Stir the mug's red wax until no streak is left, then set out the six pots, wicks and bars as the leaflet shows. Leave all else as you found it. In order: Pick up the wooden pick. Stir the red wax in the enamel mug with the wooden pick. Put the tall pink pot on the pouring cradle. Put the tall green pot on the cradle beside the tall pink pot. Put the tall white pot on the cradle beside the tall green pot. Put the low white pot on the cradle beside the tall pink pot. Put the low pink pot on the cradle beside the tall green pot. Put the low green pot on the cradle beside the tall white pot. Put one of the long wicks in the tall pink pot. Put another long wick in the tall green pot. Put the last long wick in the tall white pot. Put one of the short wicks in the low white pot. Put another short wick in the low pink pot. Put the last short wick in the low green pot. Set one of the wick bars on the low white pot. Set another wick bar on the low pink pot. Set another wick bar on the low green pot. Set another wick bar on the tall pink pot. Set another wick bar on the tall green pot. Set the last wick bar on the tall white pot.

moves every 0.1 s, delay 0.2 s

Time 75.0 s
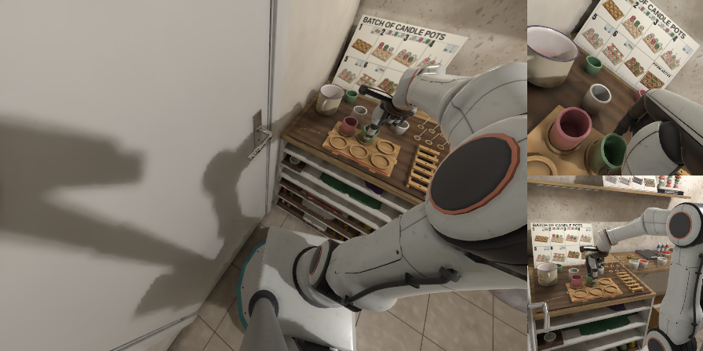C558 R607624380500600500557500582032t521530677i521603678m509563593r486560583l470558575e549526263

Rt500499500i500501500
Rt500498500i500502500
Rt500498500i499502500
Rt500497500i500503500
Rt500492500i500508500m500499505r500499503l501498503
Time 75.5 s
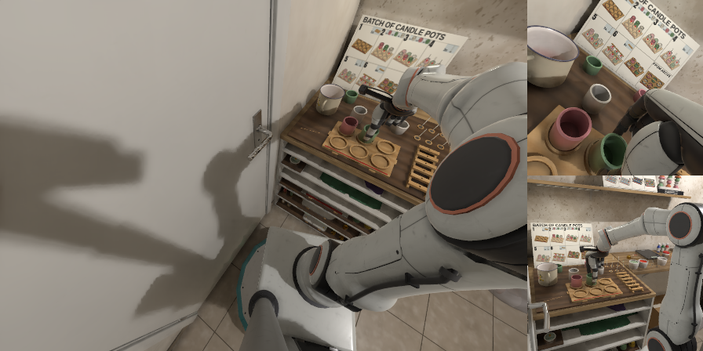C558 R607624380500600500557500582036t521527677i521606678m509563592r486560582l469558574e549526263

Ri500507500m500500508l501498505
Rm500500509r500498509
Ri500501500m500500508
Rr500499507l500500502
Rm500500504l500500502
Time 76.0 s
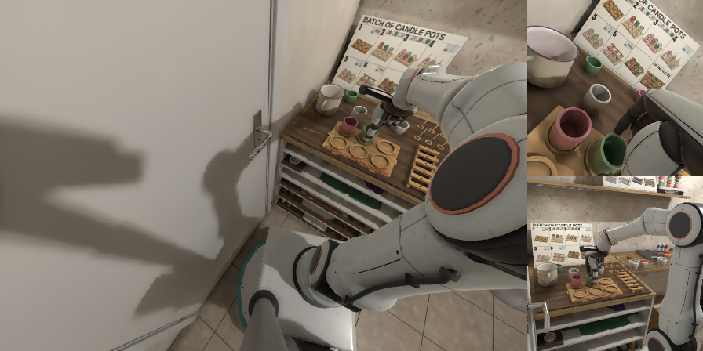C558 R607624380500600500557500582047t521520677i521613678m509562600r486558588l470556579e549526263

Rl500500502
Rr500500501l500500502
Rl501500502
Rl501500502
R500489500l501500502
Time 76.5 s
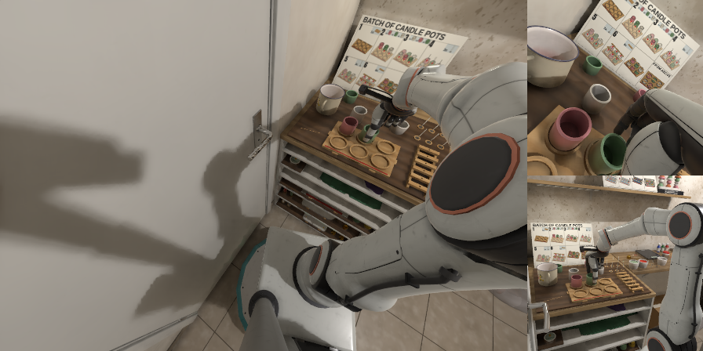C558 R607624380500600500557500582047t521519677i521613678m509562605r486557593l469556582e549526263

R500471502l500500502
R500460509501498500500
R500463520500496500500
R500476531500493500500
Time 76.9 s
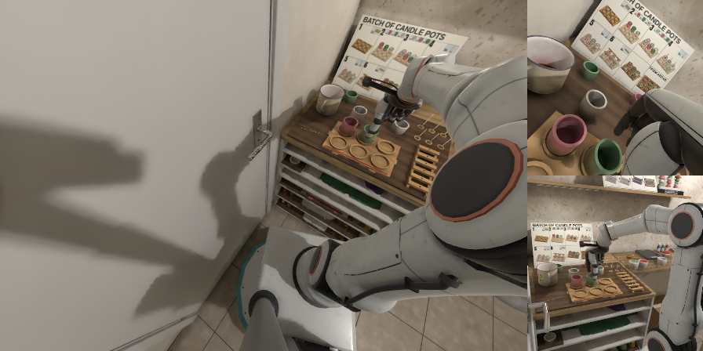C558 R607614382500600501556500583047t521519677i521613678m509562605r486557593l470556584e548525262

R500492537500489500500
R500502541500487500500
R500506541501487500500
R500513538502489501500
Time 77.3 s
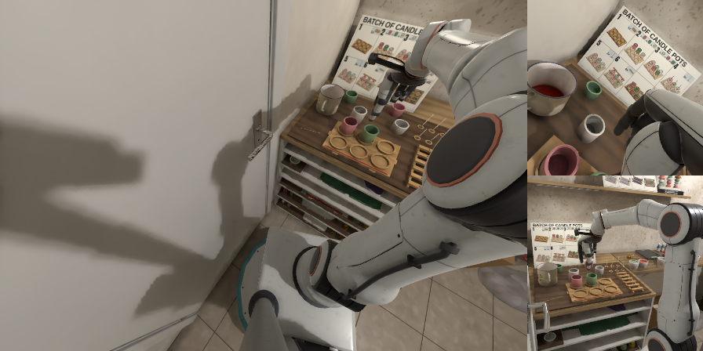C558 R607608398500600499543501590047t521519677i521613678m509562605r486557593l470556584e553527274

R500522534
R500522524
R500512511
hold
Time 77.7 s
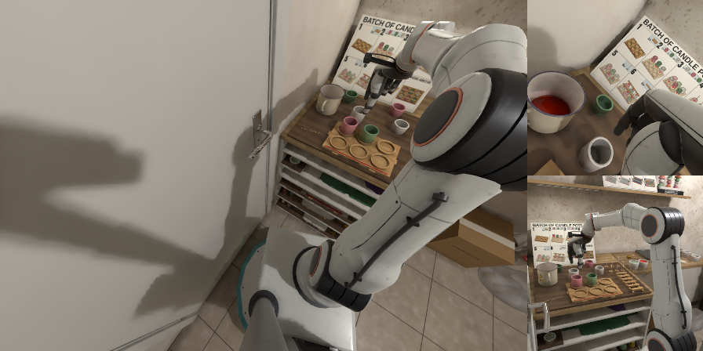C558 R606616412499600499534501594047t521519677i521613678m509562605r486557593l470556584e559532287

hold
hold
hold
hold
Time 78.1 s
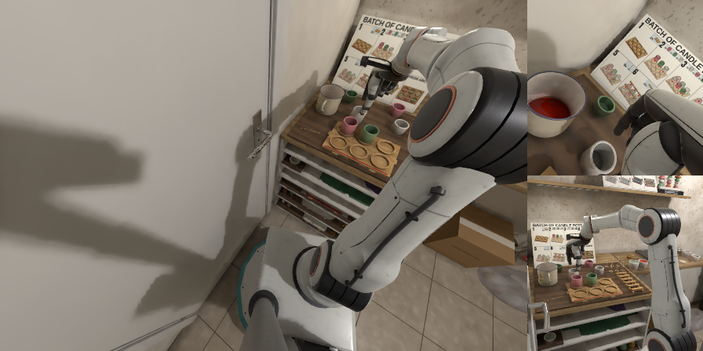C558 R607616413499600501534500594047t521519677i521613678m509562605r486557593l470556584e559532287

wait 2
R500511498t500502500i500498500
R499522498t501506500i501494500m500500498r500500499l501500499
R499525498500499500500t500502500i500499500m500499500r499500500l501499500
R500518499t500507499i500494499m500500498r500500499l500500499
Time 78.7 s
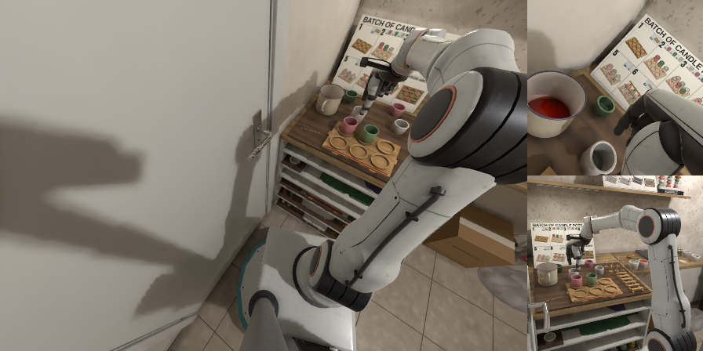C558 R607620413499600501534500594046t521520677i521612678m509562605r486557593l470556584e559532288

R500510499t499500500i500501500m500500501r500500501l500500501
Rt500499500
hold
Rt500499500
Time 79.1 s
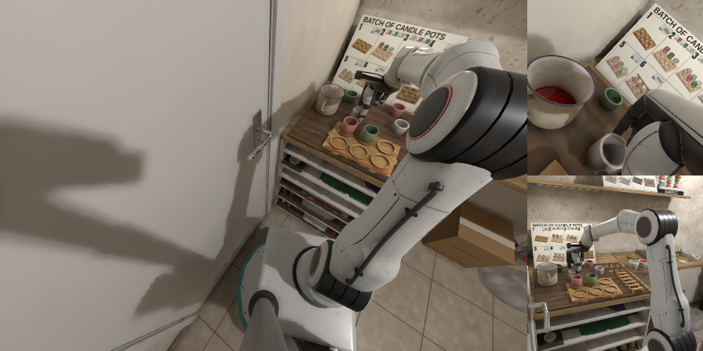C558 R607627413499600501533500594039t521525676i521608678m509562604r486557593l470556584e560533289

Rt500504500i500497500
Rt500506500i500495500
Rt500506500
Rt500505500i500495500
Ri500497500
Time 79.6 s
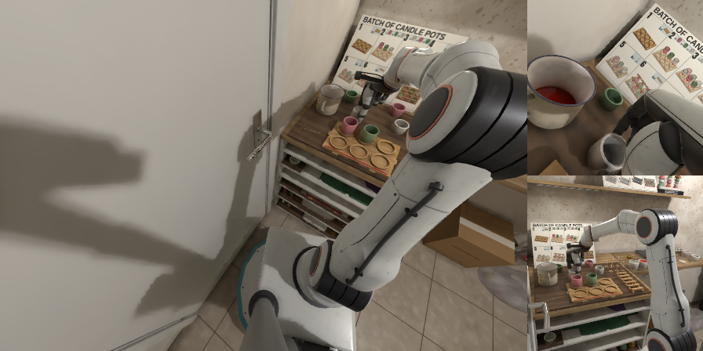C558 R607626413499600501533499594035t521528677i522606678m509562605r486557594l470556585e560533289

Rt500507499i500493499m500500497r500500497l500500497
Rt501511498i501489498m500499495r500500496l501500496
Rt501512498i501488498r500500496l501501496
Rt501513498i501487498m500500495r500500496l501501496
R500497499m500500495r500500496l501501496
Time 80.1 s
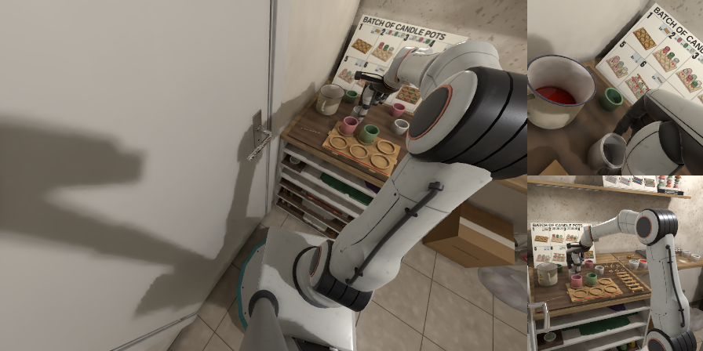C558 R607627413499600501533499594031t521530677i521604678m509561601r486557590l470556581e560533289

R500493498r500500496
R502478495m500500496r500501496l500501497
R503462492m500500496r500501496l500501497
R505453488
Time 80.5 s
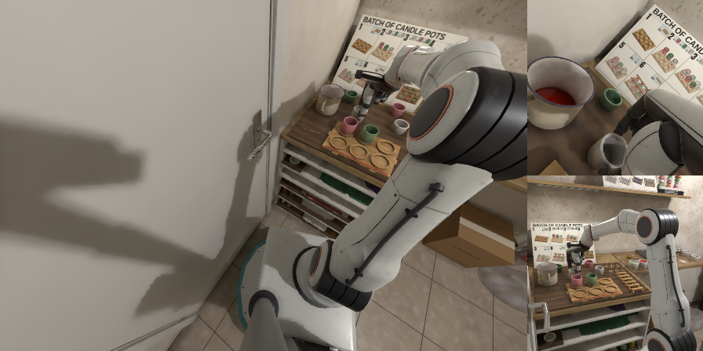C558 R607623412499600501533499594031t521530677i521604678m509562596r486557586l470557577e559532287

R506454483m500501496r499501496l500501497
R510461474
R513470466
R516484459m500502498r500502499l500501499
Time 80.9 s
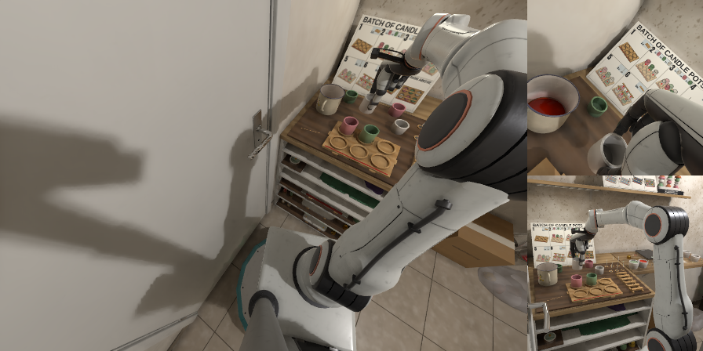C558 R610604405500600501533499594032t521530677i521604678m509563591r486558581l469559573e557529279

R517496454
R518503453
R518507454t500513498r499502499
R516517458
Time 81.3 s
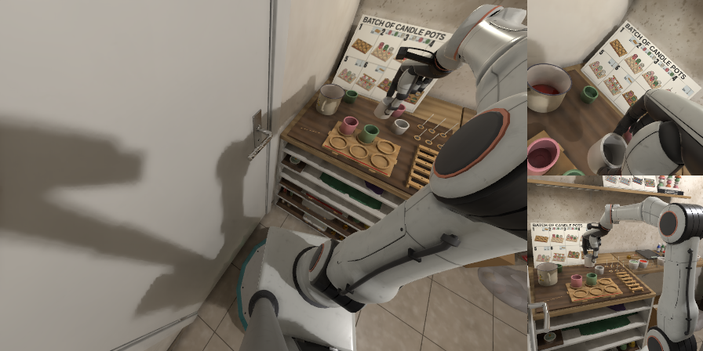C558 R617601386500600502533498594033t521530677i521604678m509564589r486560580l469560573e553526267

R513528464
R510538471
R508540478
R504525488
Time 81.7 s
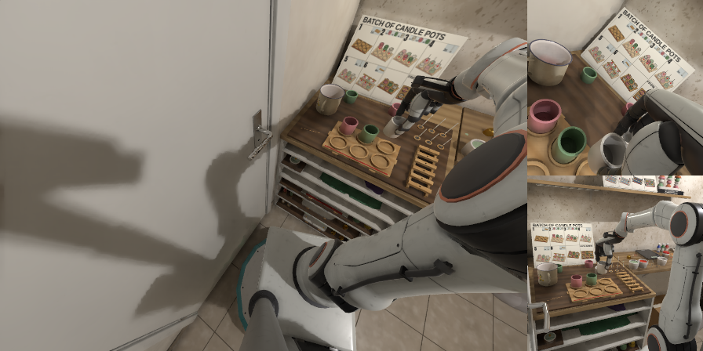C558 R623612371499600502533498594033t521530677i521604678m509565589r485561580l469560572e550526262

R501509495
hold
hold
R500503501
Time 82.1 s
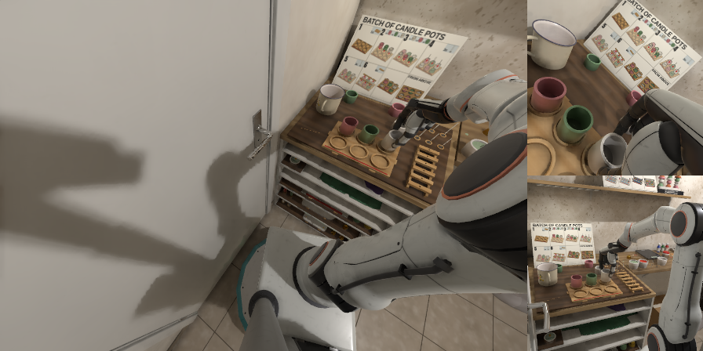C558 R624619368499600501533499594033t521530677i521604678m509565589r485561580l469560572e551526262

R501506501
R501508500
R500507499
R499507499
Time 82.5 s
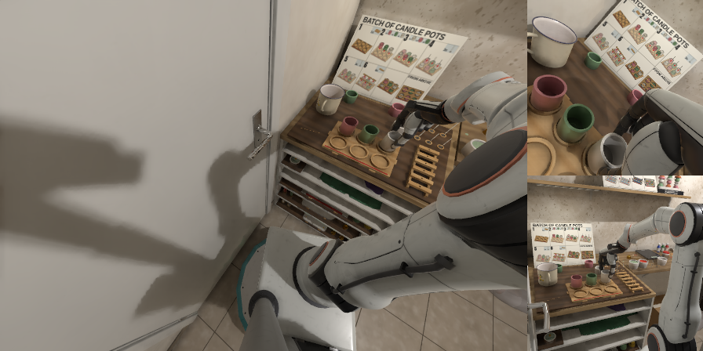C558 R624621368499600501533499594033t521530677i521604678m509565589r485561580l469560572e551526263

R499505500
R500503500
hold
R500500499
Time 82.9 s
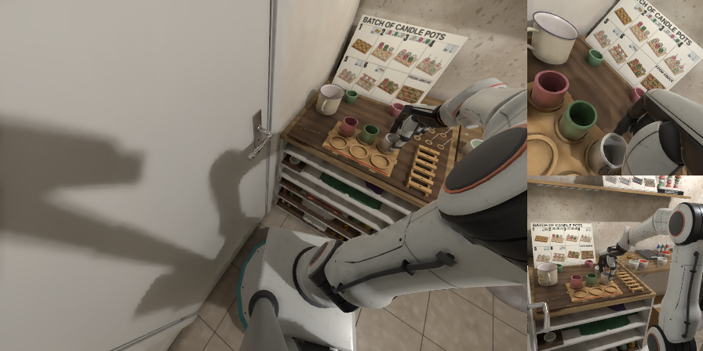C558 R624624368499600501533499594033t521530677i521604678m509565589r485561580l469560572e552526264

hold
Rt500509499i502491499
Rt500503500i501497500
Rt500499500i500501500
Rt500499500i499501500
Rt500498500i499502500
Rt500498500i500502500
Rt500493500i500505500m500499503r500499502l500499502
Rt500492500i500507500m500499508r500500505l500500504
Ri500505500m500499508r500498505l500498505
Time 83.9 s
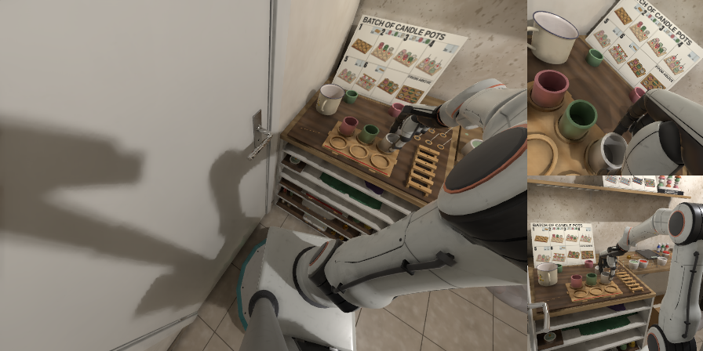C558 R624624368500600501533499594039t521526677i521608678m509564589r485561580l469560573e552526264

Rm500500509r500497509l501497508
Rm500499508l501498505
Rm500499507r500501505
Rr500500503l501500502
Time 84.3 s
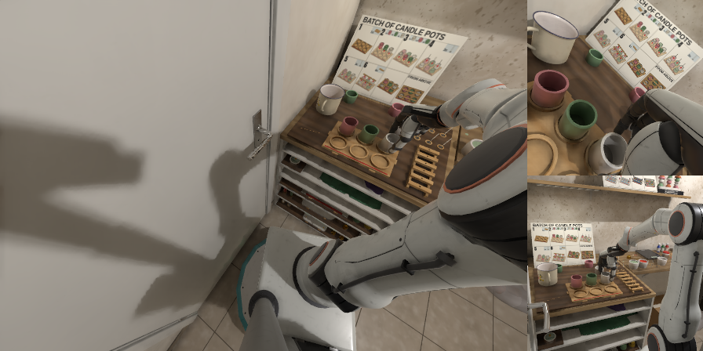C558 R624624368500600501533499594047t521520677i521613678m509563601r486557589l469557581e552526264

Rm500500502r500500503
hold
Rr500499502l500499502
R500496500
R501480501l501499501
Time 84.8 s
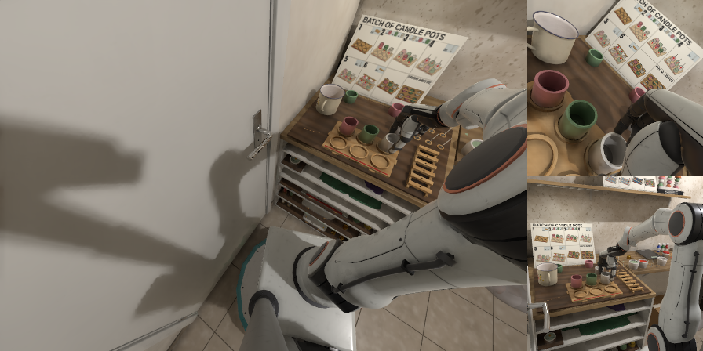C558 R624624368500600501533499594047t521520677i521613678m509562605r486558593l469556583e552526264

R504466505500499500500
R513467515500498500500
R523481525500496500500
R529494532500495500500
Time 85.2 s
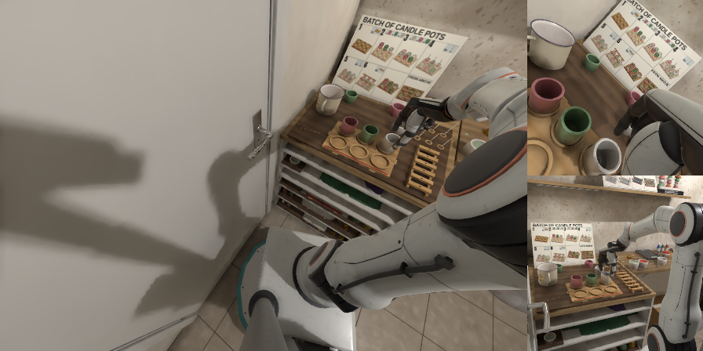C558 R626614370500600501532499595047t521520677i521613678m509562605r486557594l470555584e553526264

R530502534500495500500
R530506535500494500500
R529509533501494500500
R526519529
